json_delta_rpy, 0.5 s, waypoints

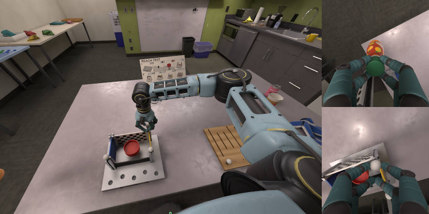R 471 -118 936, 0 0 -100, -58 -82 0, 19, tips 18 -17 130, 19 19 131, -19 5 128, -19 -7 129. L 491 471 1146, 0 0 -100, 74 -67 0, 16, tips 19 16 130, 19 -16 130, -19 -13 130, -19 12 130. Base. Camera 129 -33 1427, 64 -31 -71, -43 -90 0

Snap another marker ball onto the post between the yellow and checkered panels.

{"right": {"position": {"x": 0.7, "y": -0.8, "z": -0.5}, "rotation": {"roll": -1.2, "pitch": 1.2, "yaw": 0.0}, "grip": 0.04, "thumb": {"thumb_x": 0.0, "thumb_y": 9.8, "thumb_z": -3.4}, "index": {"index_x": 0.0, "index_y": -16.9, "index_z": -6.0}, "middle": {"middle_x": 0.0, "middle_y": -8.9, "middle_z": -4.6}, "ring": {"ring_x": 0.0, "ring_y": 9.3, "ring_z": -4.4}}, "left": {"position": {"x": -0.4, "y": -0.5, "z": 2.0}, "grip": 0.00, "thumb": {"thumb_x": -1.2, "thumb_y": -24.9, "thumb_z": -12.9}, "index": {"index_x": 7.0, "index_y": 36.0, "index_z": -24.5}, "middle": {"middle_x": 8.0, "middle_y": 28.0, "middle_z": -17.0}, "ring": {"ring_x": 8.0, "ring_y": -29.0, "ring_z": -17.0}}, "base": {"forward": -0.1, "left": 0.2, "turn_left": 0.0}}
